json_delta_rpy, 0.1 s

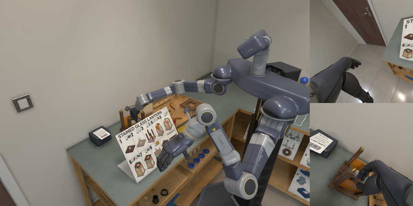R 594 -443 158, 0 -5 -100, 32 -95 5, 10, tips 15 35 124, 24 60 126, 6 60 125, -10 42 58, -22 41 52. L 535 210 362, 0 0 -100, -100 0 0, 96, tips 15 12 123, 21 -106 124, 4 -106 125, -13 -107 122, -28 -104 102. Base. Camera 733 759 963, -20 -84 -49, -96 26 -4

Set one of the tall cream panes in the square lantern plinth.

{"right": {"position": {"x": -6.2, "y": -10.3, "z": 12.4}, "rotation": {"roll": 0.2, "pitch": 0.1, "yaw": 0.5}, "grip": 0.17, "thumb": {"thumb_x": 0.0, "thumb_y": -0.9, "thumb_z": 0.0}, "middle": {"middle_x": 0.0, "middle_y": 1.2, "middle_z": 0.0}, "ring": {"ring_x": 0.0, "ring_y": -0.8, "ring_z": 1.9}}}
